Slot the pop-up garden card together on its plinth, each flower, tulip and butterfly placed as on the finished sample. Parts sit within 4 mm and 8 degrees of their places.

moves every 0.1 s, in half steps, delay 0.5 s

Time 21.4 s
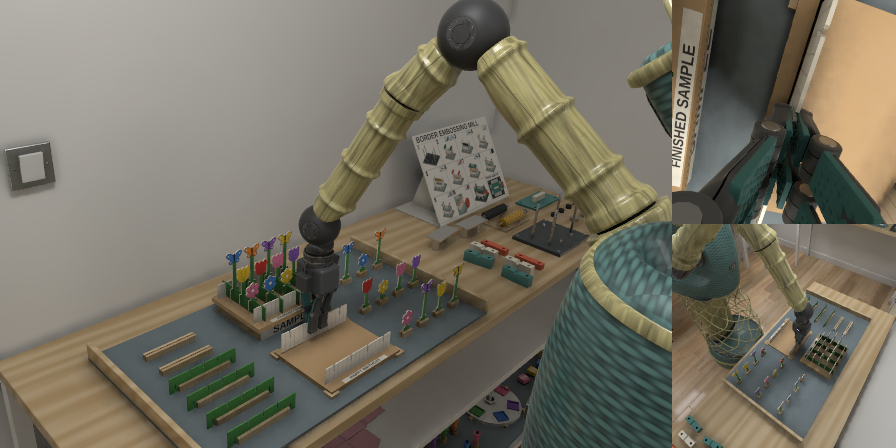C524 R501689534500600496571497430002e560529509

R498502502
R500504500
R504504499
R504506501503498504500
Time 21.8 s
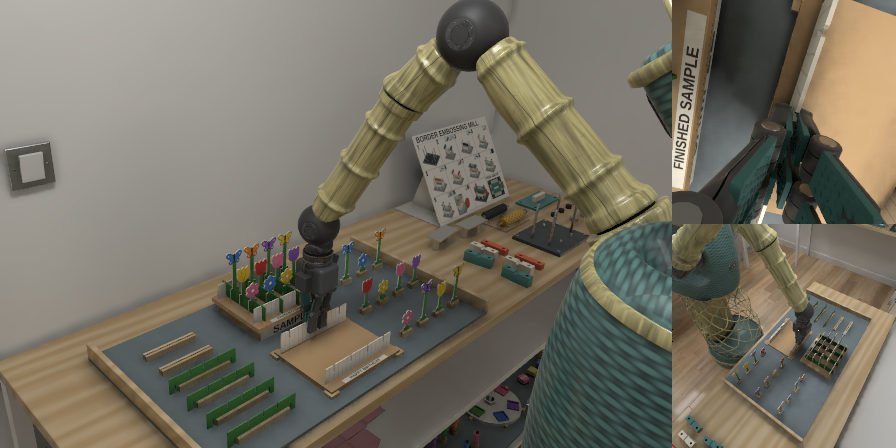C524 R501689535500600496571497429002e559530509

R504506499
R502506498504500501500
R500508498506500499500
R500506498506500497500
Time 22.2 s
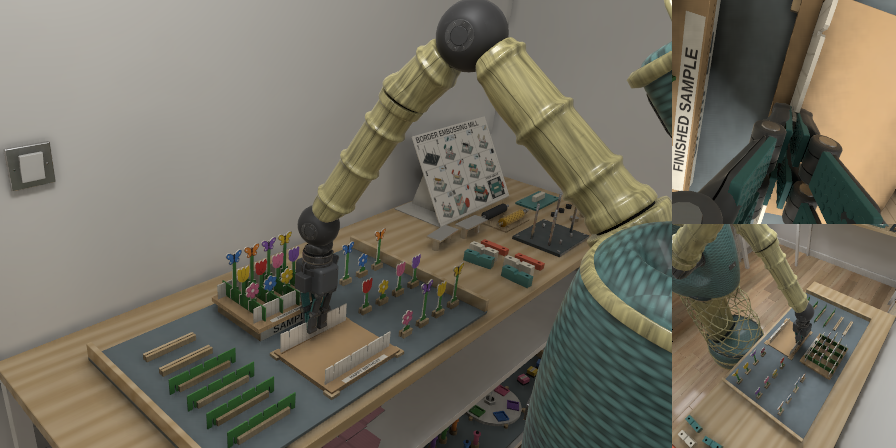C524 R501689535500600496571497429002e559530509

R500504498
hold
R500502500502500500510
R500502500502500500508
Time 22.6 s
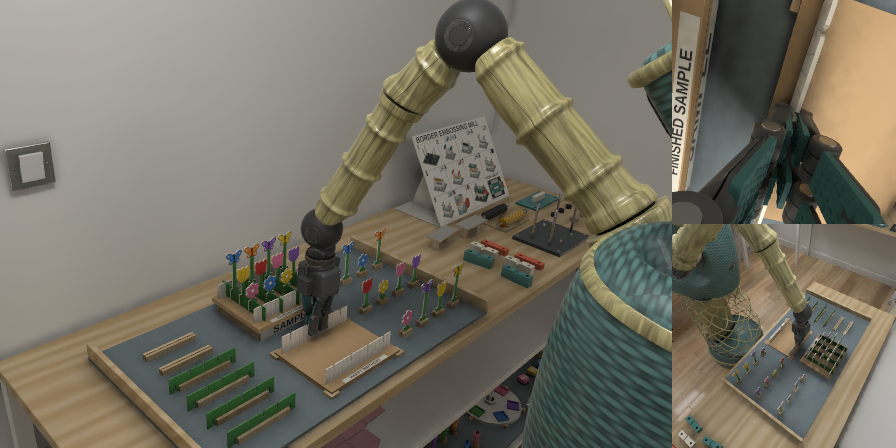C524 R501691535499600498571500430002e559530509

hold
hold
hold
hold
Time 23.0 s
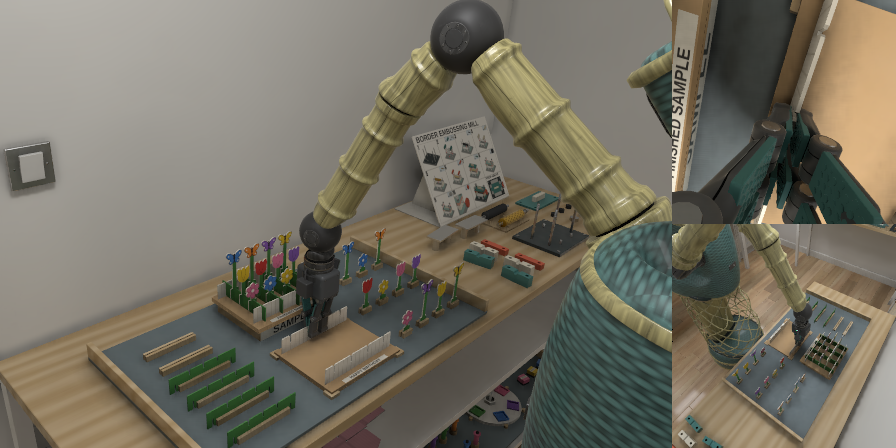C524 R501691535500600500571500430002e556530506

hold
hold
hold
hold
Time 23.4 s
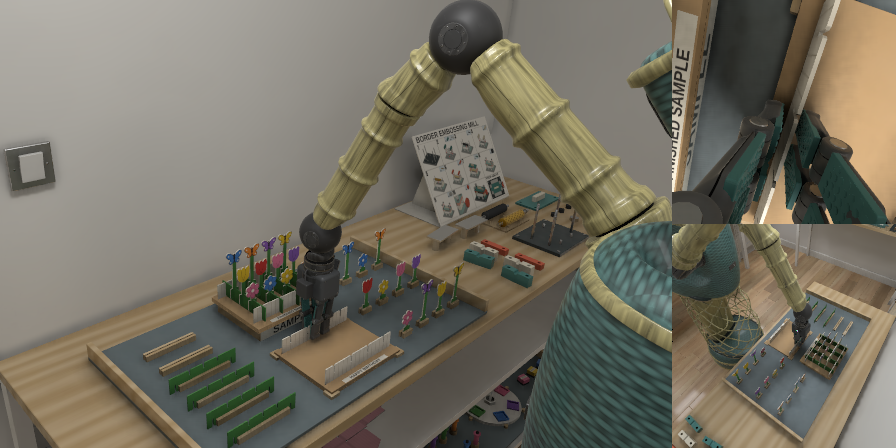C524 R501692535500600501571501430014e556530505

hold
hold
R500494498
R500466500
